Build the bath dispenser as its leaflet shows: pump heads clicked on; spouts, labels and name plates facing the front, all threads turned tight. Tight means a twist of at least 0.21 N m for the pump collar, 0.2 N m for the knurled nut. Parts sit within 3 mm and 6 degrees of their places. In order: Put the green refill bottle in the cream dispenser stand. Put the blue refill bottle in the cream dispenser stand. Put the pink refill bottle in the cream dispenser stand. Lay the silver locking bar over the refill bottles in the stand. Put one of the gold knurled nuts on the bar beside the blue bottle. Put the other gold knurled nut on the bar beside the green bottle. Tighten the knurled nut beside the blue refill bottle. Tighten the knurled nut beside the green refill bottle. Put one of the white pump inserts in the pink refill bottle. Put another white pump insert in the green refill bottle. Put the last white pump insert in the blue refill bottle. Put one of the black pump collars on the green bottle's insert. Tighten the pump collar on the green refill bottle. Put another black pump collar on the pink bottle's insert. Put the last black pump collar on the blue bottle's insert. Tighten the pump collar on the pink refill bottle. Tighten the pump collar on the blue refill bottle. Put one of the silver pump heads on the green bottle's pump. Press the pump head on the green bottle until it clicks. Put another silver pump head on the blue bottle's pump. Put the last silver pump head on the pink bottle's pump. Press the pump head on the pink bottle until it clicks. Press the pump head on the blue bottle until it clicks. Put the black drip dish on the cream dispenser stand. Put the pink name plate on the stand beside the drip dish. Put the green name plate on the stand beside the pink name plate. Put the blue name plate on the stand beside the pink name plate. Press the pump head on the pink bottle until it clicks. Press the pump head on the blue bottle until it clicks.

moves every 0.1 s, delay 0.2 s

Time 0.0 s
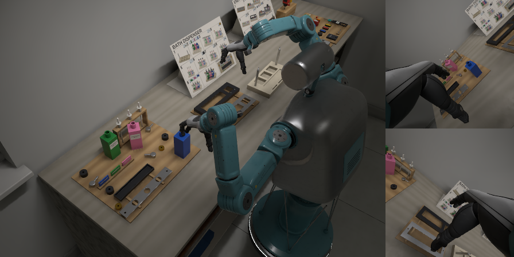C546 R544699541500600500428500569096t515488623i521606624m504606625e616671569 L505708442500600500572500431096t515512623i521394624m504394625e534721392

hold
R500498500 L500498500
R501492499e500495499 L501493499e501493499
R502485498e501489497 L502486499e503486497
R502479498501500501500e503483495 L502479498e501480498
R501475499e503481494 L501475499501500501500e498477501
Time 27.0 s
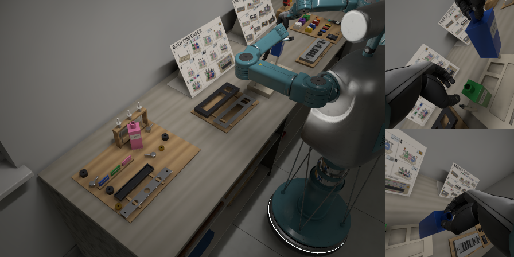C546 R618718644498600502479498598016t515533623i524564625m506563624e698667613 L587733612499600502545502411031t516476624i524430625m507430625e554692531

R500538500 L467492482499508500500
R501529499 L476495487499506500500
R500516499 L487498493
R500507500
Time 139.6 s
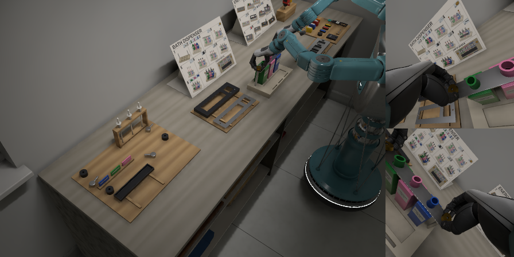C546 R625745655501600500414501551017t515531624i525562625m506564625e706675684 L588745605500600499591500459017t516469624i524436625m506438625e631692527

R500499500500539500500 L500500500500542500500t502475490i498514495m500513494
R500500500501538500500 L500500500500541500500
R500500500501538500500 L500500500500542500500
R500500500500537500500 L500500500500541500500t501476490
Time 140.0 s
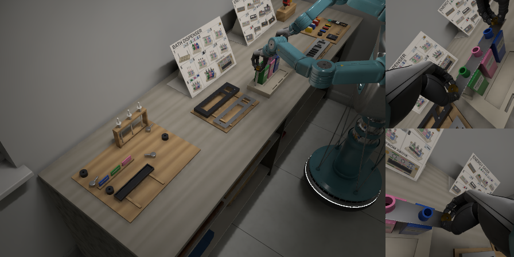C546 R625745655500600499460501592017t515531624i525562625m505562625e695676673 L587745605500600500546500411017t516469624i524436625m506438625e631693520

R500500500500525500500 L501500501500529500500
R500499500500510500500t503525490m501487494
Lt501477491m500512495
hold
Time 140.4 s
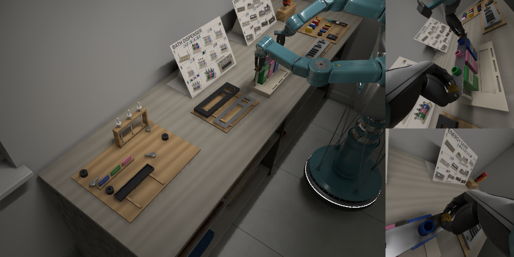C546 R625745655500600500503500600016t515531624i525562625m505563625e688680661 L587745605500600500500500400017t516469623i524437625m506438625e632697528

Rt503519494i497490497m500490496 Lt501475491
Rt502517494i497491497m499491496 L501499500
Rt501510497i498494498m500494498 Lt501484495i498508498m500508497
R500500500500499500500t500502500i500499500m500498500 L501499500500499500500t501497499i500501499m500502499
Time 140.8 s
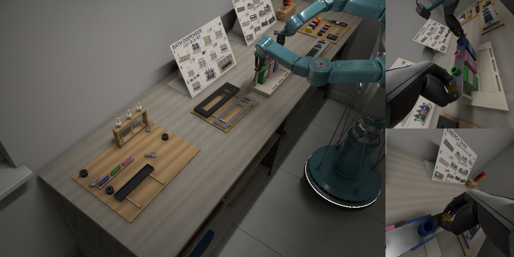C546 R625745655500600500503500600017t515531624i525562625m507563626e688680661 L587745605500600500500500400017t516469624i524437625m506438625e632697529

R500500500500494500500t500499500i501500500m501500500 L501500500500492500500t501501500i500499500m500499500
R501500499500486500500t500499500i501502500m500501500 L501500500499477500500t500501500i500499500m500499500e498492480
R501500499500479500500t500499499m500502499 L501500500499465501500t501501500i500498500m500498500
R500500500500472500500t500498499i500503499m500502499 L501500499500460501500t501502500i500497500m500498500
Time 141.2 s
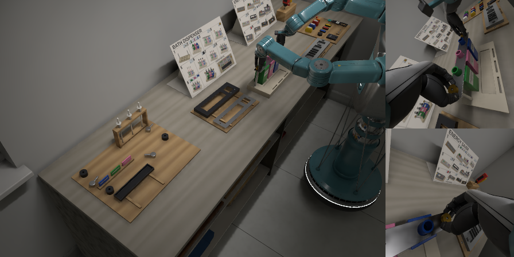C546 R625745655500600500497500600021t515528624i525563626m506565626e688680662 L587745606501600500509500400021t515471624i525435625m506436625e632697527

R500500501500465500500t500497500i500504500m500503500 L501500500501459500500m500498500e500494490
R501500501500460500500m500503500 L500500500501458500500i500499500m500499499e500502500
R501500501499454500500i499502500m500502500 L500500501500453500500
R501500500499450500500 L500500501500449500500
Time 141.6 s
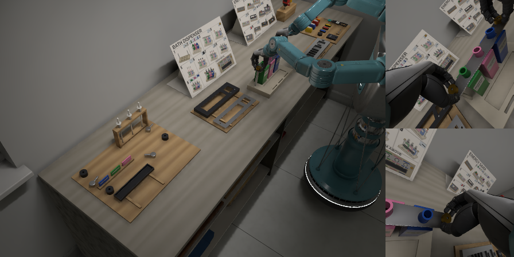C546 R625745655500600500453500588026t514526624i526567625m506568626e694676671 L588745605500600500562500421026t516473624i524432625m507433626e631693520

R500500501499447500500 L500499502500446500500
R500500501499446500500i499500500 L500499501500445500500m500499500
R500500501499452500500t501500500m500499500e520499517 L500500500500451501500t499501500e507498544
R500500501500460500500 L500500500499459501500
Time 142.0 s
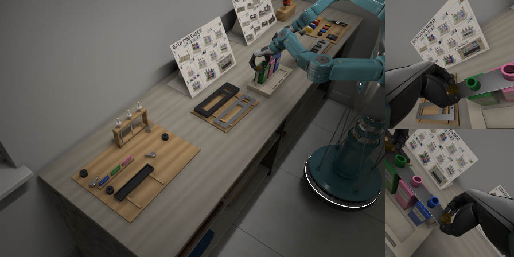C546 R625745655501600500406501533029t514525624i525568625m506569625e706675684 L588745606501600500599499485026t516474624i524433625m507433625e631693528

R499499501500465501500 L500500500499464500500
R499501501499476501500 L501501500500476500500i499499500
L501501500500490500500
R500500500500498500500
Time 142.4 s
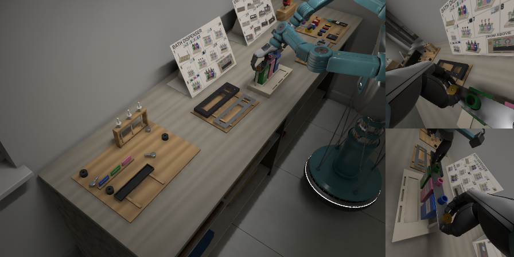C546 R625745655500600500403500476028t515525624i524568625m506568625e712676690 L588745606500600500591500542027t515474624i524433625m507432625e635693546

Lm500499500
hold
Rt500501500m500498500 Lm500501500
Rt500504500i500496500m500495500 L499499500500501500500t500496500i500504500m500504500
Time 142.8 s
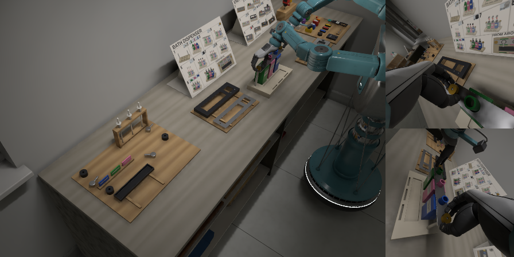C546 R625745655500600500404500472028t515525624i524568625m506568625e712678691 L588745606500600500589500546028t515474624i523432625m507432625e636694548

R500500500500502500500m500495500 L499499500500502500500
R500500500500503500500t500504500i500496500m500495500 L500500500500503500500m500504500
R500500500500504499500t500499500i500496500m500500499 L500500500500504500500t500502500i500504500m500501500
R500500500500513499500i500496500m500500499 L500500500500514500500t500499500i501500500
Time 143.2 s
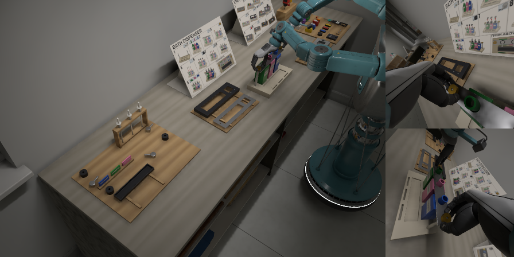C546 R625745656500600500403500474022t515528624i524565625m506565626e712678691 L588745606500600500590500544022t515472624i523435625m507435625e636693548

R501500500501526500500t501508498i499498499m500495498e497501498 L500500500500528500500t501488497i499505499m500505498
R501500499501535500500t501517496i498494498m499490497e494509497 L500500500500538500500t502477493i498509497m499510496
R500501500500542500500t501517495i498493497 L500500500500545500500t502473490i498513496m499512495e491497458
R500500500500547500500t501517494i499491497m499488495 L500500499500551499500
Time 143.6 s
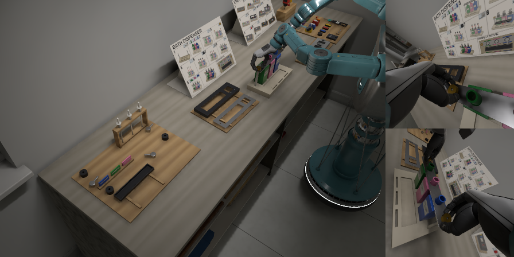C546 R625745655501600500400501500020t515529624i524563625m507565625e711677690 L588745606500600500599500517020t516471624i524436625m507436625e634694541

R500500501501549500500t501518494m500487495 L500500499500553499500t502474490i499514495m500512495
R500500501500548500500i499491497 L500500500501553500500e499501471
R500500501500545500500t500516495i498492498m500488496 L500500500501549500500
R500500500501541500500t500517495 L500500500501544500500
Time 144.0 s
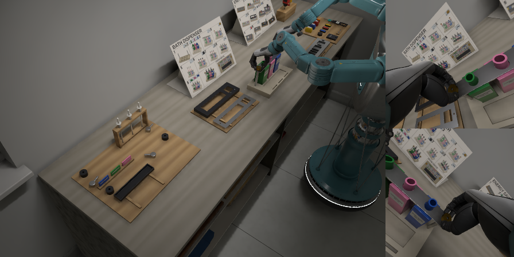C546 R625745655501600500422500562018t516531624i524562625m506564625e704678683 L588745605500600499584499446017t516469624i524436625m506437624e631693524

R501500500501539500500 L500500500500542500500
R501500500500539500500 L500500501500542500500
R501500500500538500500t500519494i499492497m499488495e482506468 L500500501500542500500
R501500500500527500500t501522492i499490497m499486494 L500500500500531500500
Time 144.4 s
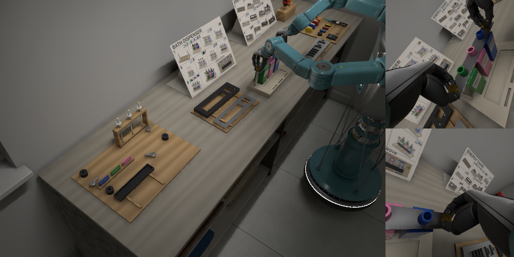C546 R625745655500600500472500596018t516530624i523562625m507564626e693680671 L587745605500600500534500406017t516469624i525437625m506437624e631695520

Rt501525490i498489496m499485493 L501500500500514500500
Ri498489496
Lt501479493i497511497m499509497
R501500500500500500500 Lt500483494i498510497m499507497
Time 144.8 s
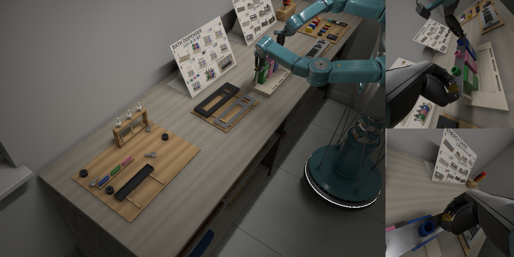C546 R625745655500600500503500600017t516531624i524562625m506564626e688682662 L587745605500600500500500400017t516470624i525437625m506438624e632698529

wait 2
Li498510497
hold
Rt500513496i499494498m500492497 Lt500491498i499505499m500504499
R500500500500497500500t499500500i500499500m500499500 L500499500500499500500t501500500i501500500m500501500
R500500500500491499500t500499500i500501500m500501500 L500500500500489500500t500501500i501499500m500499500
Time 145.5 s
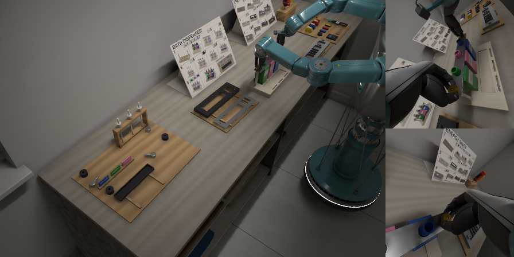C546 R625745655500600500504500600017t516531624i524562625m506564626e688682661 L587745605500600500500500400018t515470624i524436625m506437624e632698529

R501500500500483499500t500499500i500502500m500502500 L500500500500473501500t500501500i500498500m500498500
R501500500500476500500t500499500i500502500m500502500 L501500500500462500500t500501500i500497500m500498500
R500500501499469500500t499498500i500502500m500503500 L501500500500459500500t500502500m500498500
R500500501499463500500t499497500i500502500 L501500501500458500500
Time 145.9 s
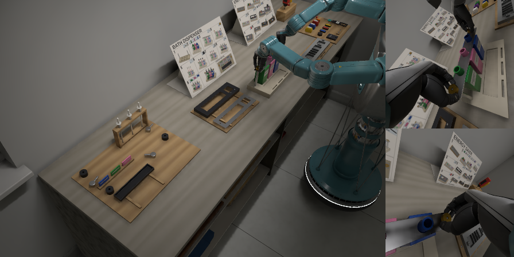C546 R625745655501600500487500599022t517529624i524565625m506566626e689681664 L587746605500600500526500403023t515472624i525435625m506435625e631697524

R501500500499458500500 L500499501500456500500m500499499
R501500500499452500500m500501500 L500499501501452500500
R500500501499448500500 L500499501501448500500m500499500
R500500501499446500500t499500500i500501500 L500500501500445500500i499499500
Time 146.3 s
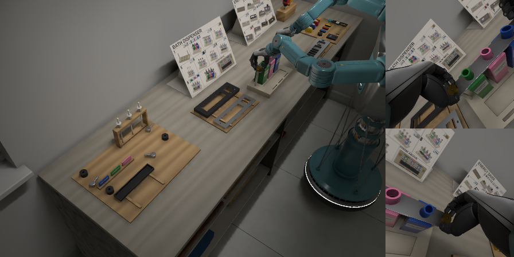C546 R625745655501600500435501576027t516526624i524567625m506568626e697678676 L588745605500600499578499437026t515474624i525433625m506434624e631693521

R500500501499448501500m500500499e525499523 L499500501500447500500m501499501
R500500501499455501500 L500500501500454501500
R499499501499461500500 L500500500499460500500
R499500501500467500500 L500501500499466500500
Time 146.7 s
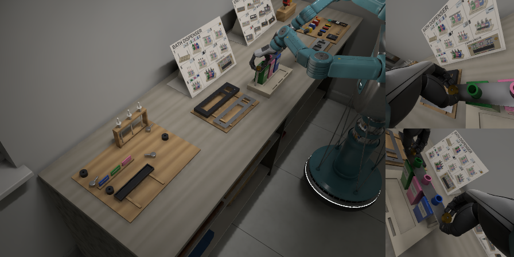C546 R625746655501600500401501510028t515525624i524568625m506568625e709677688 L587745606500600501600500508027t515474624i524432625m506432625e632693534

R499500501500480501500 L501501500500480500500
L501500500500493500500
L500500499
hold
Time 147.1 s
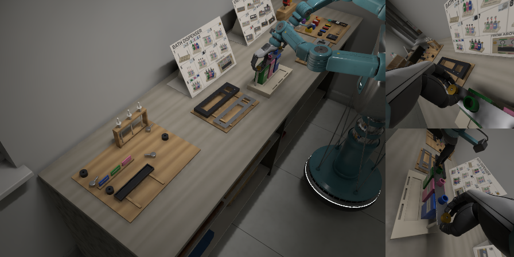C546 R625745656500600500404500472028t515526624i524568625m506568625e712680691 L588745606500600500589500546027t515474624i524432625m507432625e636694548

Rt500502500i500497500m500497500 Lt500498500i500503500m500503500
R500500500500501500500t500504500i500495500m500496500 L500500500500502500500t500496500i500505500m500505500e499496498
R500500500500502500500m500496500 L500500499500503500500
R500500500500503500500t500504500i500495500m500496500 L500500499500503500500i500505500m500499500
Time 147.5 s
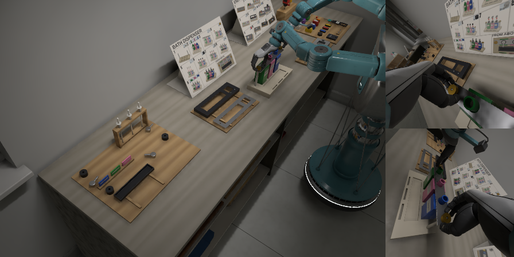C546 R625745656500600500404500472026t515526624i524567625m506567625e712680691 L588745606500600500589500546025t515473624i524433625m507433625e636694549

R500500500500506500500t500499500i499500500m500496500 L500501500500506500500t500495499i500503499m500503499
R501500499500517499500t501507498i499496499m500498499 L500500500500519500500t502483495i499509497m499510496
R501500499500529499500t502520494i498490497m500493497 L500500499500532500500t502478492i498510496m499513495
R500500499500535500500t503531488i498484494m500487493 L500500499500538500500
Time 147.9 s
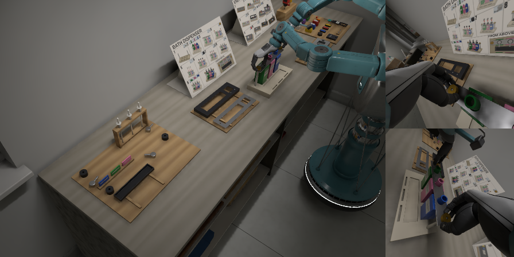C546 R625745656500600500402500480022t515527624i524564626m506563625e712679691 L588745606500600500593500537020t515471624i524437625m507435625e636693547

R500500500501536501500t504531488i498483494m499485493 L500500499500538500500t501477491i498511496m500511495e493498464
R499500500501536501500t504531487i497483494m499484493e484492484 L500500499500539499500t500474490i498513496m500513494
R499499500500536500500t504523492i497488496m499487495 L500500499500539499500t501472488i498514495m499515493
R500499501500537500500t503521493i497489497m500488496 L500500499500539500500
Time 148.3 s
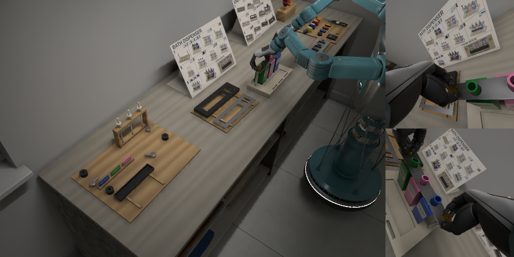C546 R625745655500600500404500529017t515531624i525562625m506564625e709676687 L588746606500600500599500484017t517469623i524437625m506436625e632693532

R500500501500537500500 L500500499500539500500t500472488
R500500500500536500500t503522492 L499500499501539499500
R500500500500535500500 L499500499501539499500
R500500500500535500500t502521493i498490496m499490495 L499500499500539500500
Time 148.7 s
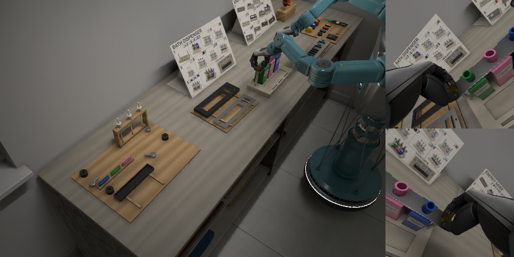C546 R625745655500600500433500574018t515530624i524562626m506563625e700675679 L588746606500600499574500433016t517468623i524437625m505436625e631694521

R500500500500536500500t502520493 L499500499500539500500
R500500500501536499500 L498500500500539500500
R500500500501532499500 L499499500501536500500
R501500500500519500500t502522492m500489495 L499499500501522500500t499472489
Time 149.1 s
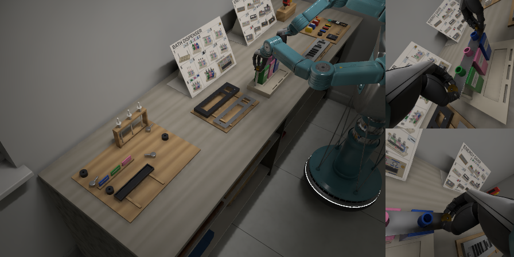C546 R625745655500600499480500598018t515530624i524562625m506563625e692677668 L588746605500600499526500403016t517468623i524437625m505437625e631697521

Ri499489496
hold
Rt503525491i498487496m499487495
Rt502519494i498491497m499490496 Lt498480493i498510497m500510496
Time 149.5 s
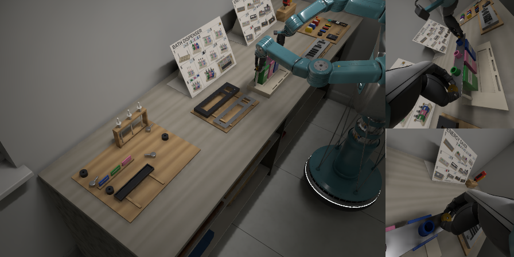C546 R625745655500600500503500600018t515530624i524562625m506563625e688680661 L588746605500600500499500400016t517469624i524437625m505437625e632699528

R500499500500498500500t500506499i499497499m500497499 L499500500500499500500t499494498i500503499m500503499
R500500500500495500500t500499500i500501500m501501500 L499500500499494500500t500501500i500499500m500499500
R500500500500487500500t500499500i500501500m501501500 L499500500499479500500t500501500i500499500m500499500e498494483
R500500500500479500500t500498500i500502500m500502500 L500500500500465500500t500501500i500498500m500498500
R500500500500472500500t499498500i500502500m500503500 L501500500501459500500t500502500i500498500m500498500
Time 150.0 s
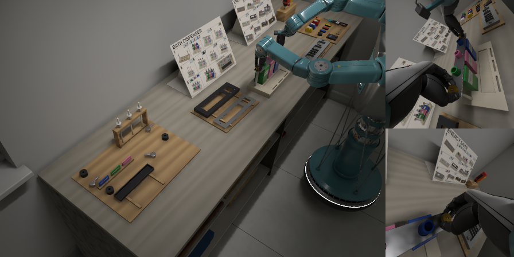C546 R625745655500600500501500600020t516529624i524563625m506564625e688680661 L588746605500600500503500400019t517470624i524437625m505436625e632698528

R500500500500465500500t499498500i500503500m500503500 L500500500501458500500i500498500m500497500
R500500500500459500500 L500500500501458499500t500502500i499498500m500499500
R500500501499454500500 L501500501500454499500
R500500501499450500500i499501500 L500499501500449500500t500502500i499500500
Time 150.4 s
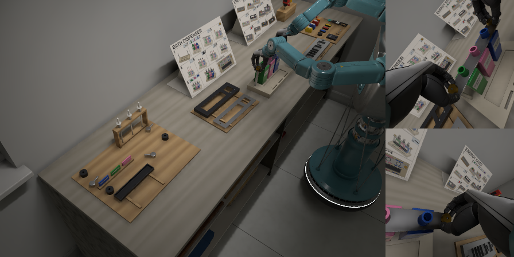C546 R625745655500600500462500592025t515527624i525566626m506567625e694677670 L587746605500600499555500416024t517472624i524433625m505433625e631694520

R501500501499447500500 L500499502500446501500i500501500
R501500500499446500500 L500500501500445501500t500501500
R500500500499452500500e521498518 L500500501500451500500t499501500i501500500m501499500
R499500501499460500500 L500500500500459500500
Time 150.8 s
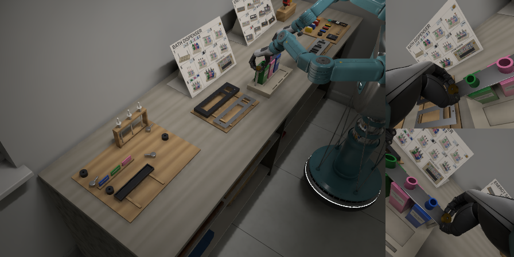C546 R625745655501600500410501544027t515526624i524568626m507568625e705676684 L588745605500600500596500473026t516474624i523433625m505433625e631693528

R499499501499465501500 L500501500500464500500i500499500
R499500501500474501500 L501501500499474500500
L501500501499488500500
R500500500500497500500 L500500500500497500500
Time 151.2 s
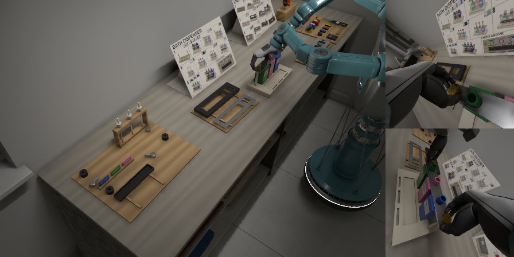C546 R625745655501600500402501483028t515526624i524568626m507568625e712677690 L587745605500600501593500536027t516475624i524433625m506432625e635694545

L500500499
hold
Rt500501500i500499500m500499500
Rt500505500i500495500m500495500 L500500500500501500500t499496500i500505500m500505500
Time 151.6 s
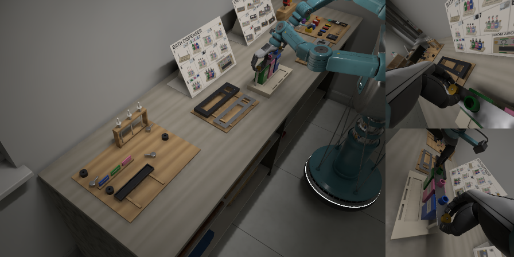C546 R625745655500600500404500472028t515526624i524568626m507568625e712678690 L588745606500600500589500546028t516475624i524432625m506432625e636694548

R500500500500502500500 L500500500500502500500
R500500501500503500500t500505500i500494500m500495500 L500500500500502500500i500505500m500505500
R500500500500503500500t500506499i500496499m500497499 L500500500500503500500t500497501i500499500m500505500
R500500500500511500500t502519494i499491497m499492496e497490496 L500500500500512500500t501495499i500504499m500503499e495496487
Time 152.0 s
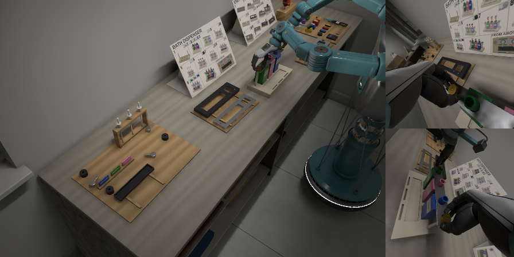C546 R625745656500600500404500473022t515528625i524565626m507565625e712678690 L588745606500600500590500545022t515472624i524434626m506435625e636694548

R500501500501524499500t503530487i498485494m499487493 L500500500500526500500t502483495i499510497m500508497
R500500499501533500500t504532486i497484494m499486493 L500500500500536500500t502478492i498514496m500510495
R499500499500536501500t505532486i497482493m499486494 L500500500500539499500
R499499500500536501500 L500500500500539499500t502478492i498514496m499511495e494498465
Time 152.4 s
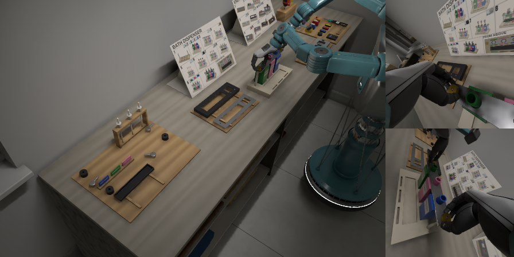C546 R625746656501600500400501491018t515531624i525563625m506562624e711674689 L588745605500600500596500526019t515470624i524435625m506437625e634693542

R499499500500536500500i497483494 L500500500501539500500t502478492
R499499499500536500500 L500500500501539500500t502477491i498515495m499512495
R499499499500536500500t506531487i496484494m501488495 L500500500500539499500i497515495
R499500500500536500500t506529488 L500500500500539499500t502476491
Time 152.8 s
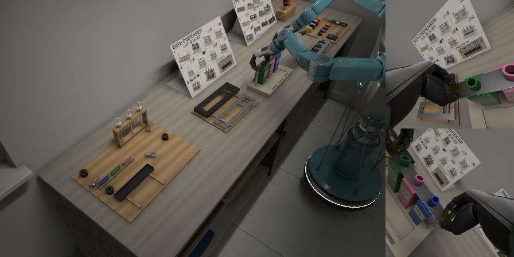C546 R625746656500600500409500542016t514531624i525562625m505561624e705672683 L588746605500600500595500469017t515469624i525436626m506438625e631693527

R499500500500536500500t506528489i497485495m500489496 L500500500500539500500m500513495
R499499499500536500500t506527490i497486495 L500500500500539500500t502473489i496516494m500514494
R499500499500536500500t506526490m499490496 L500500500500539500500t503470487i496518493m500515493
R498500500500536500500t506525491 L500500500500539500500t503471487
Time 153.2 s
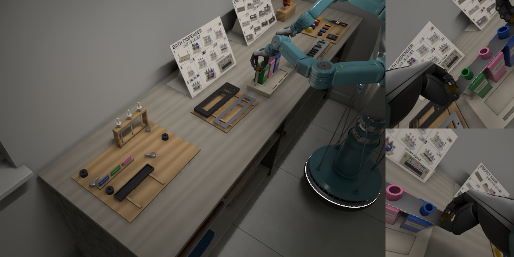C546 R625746656500600500442500582017t514530624i525562625m506562625e697673674 L588746605500600500563500423016t515469624i525437625m505438625e631695520

R499500500500536500500t506524491i497487495m501491496 L500500500500539500500t502471488i497517494
R499500500500527499500t506523492i498488496m501492496 L500500500500530500500
R499500500500513499500 L501500500t502473489m501514494
Rt505524492i498487496 L501500500500504501500
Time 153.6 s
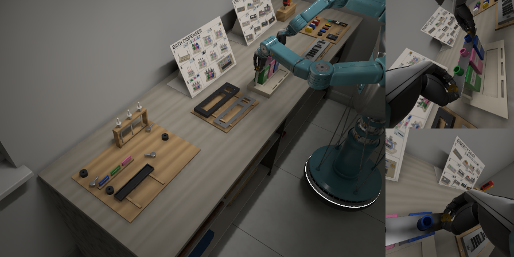C546 R625746655500600500491500600017t514530624i524563625m505561625e689677663 L587746605501600500512500401016t516468624i524437625m505438625e632698526

Rt506525491m499491496 Lt501474490i498516495m501513495
Lt501475490m500512494
R500500500500500500500 L500500500500500500500t501477491i497515495m500512495
Rt506526490i497486495m500490496
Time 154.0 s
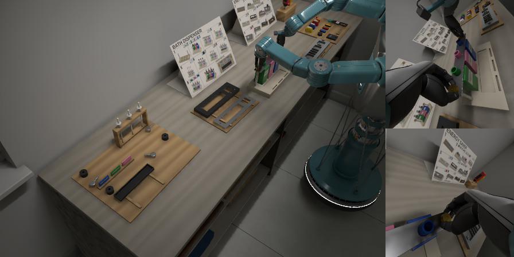C546 R625746655501600501503499600017t514530624i524563625m506562625e688679660 L587746605500600501499501400016t516469624i524437626m506438625e632699529

hold
hold
hold
R500500500500500500500 L500500500
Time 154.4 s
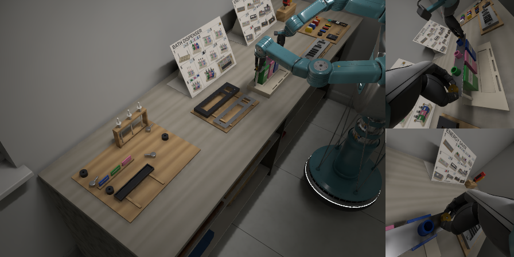C546 R625746655500600501503499600017t515530624i523563626m506561625e688679660 L587746605500600501499501400017t515469624i524437626m506438625e632699529

hold
hold
hold
R499500500499499500500t502517495i499490497m500494498 L500500500500499500500t501484495i498510497m500508497
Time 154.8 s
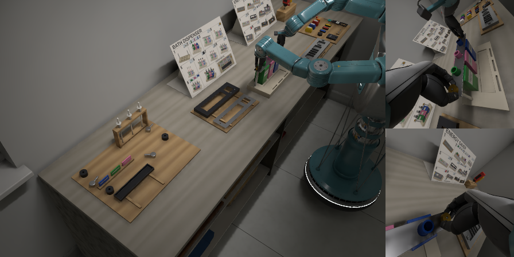C546 R625746655500600502503498600017t516530624i523563626m506561625e688679660 L587746605500600501499501400017t515469624i524437626m506438625e632699529

R499500500499496500500t500504499i500498499m500499499 L500500500499495500500t500496499i500502499m500502499
R499500500499488500500t500499500i500501500m500501500 L500500500499481500500t500501500i500499500m500499500
R499500500499480500500t500499500i500501500m500501500 L500500499499466500500t500501500i500498500m500499500
R499500500499472500500t500499500i499502500m500502500 L501500499500459500500t501501500i499498500m500498500
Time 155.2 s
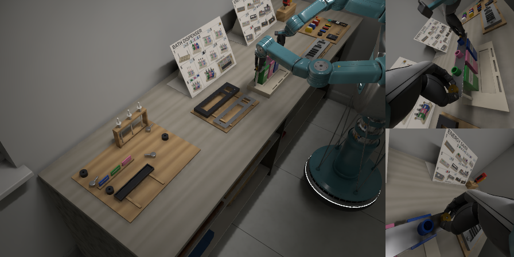C546 R625746655500600501498499600019t516529624i523564626m506562625e688678661 L587746606500600500506500400019t515471624i525436626m506437625e632699528

R500500500500464500500t500498500i500502500m500502500 L501500500500457500500t501502500i500498500m500498500
R500500500500459500500t500496500i500504500m500504500 L500500501501456500500t501504500i500496500m500496500
R501500500499454499500i500503500 L500500501501453500500t500503500m500497499
R501500500499450499500t500498500 L500500501500449500500i499498499
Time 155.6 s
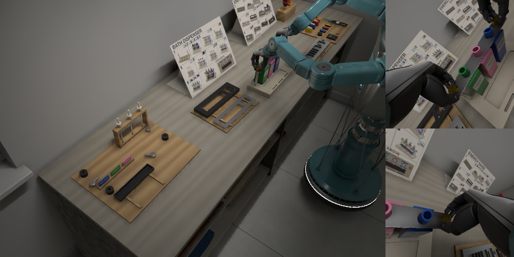C546 R625745655500600500455500589024t516527624i523567626m506565625e693675669 L588746605500600499560499420024t515472624i524433626m506433626e631696520

R501501501499447500500 L500500501500446500500i499500499
R501501501499446500500t500501500i501499500m501501500 L500500501500445500500m500501500
R500500501499452500500e519498517 L500500501500451500500m500501500
R499499501499460500500 L500500501500459500500
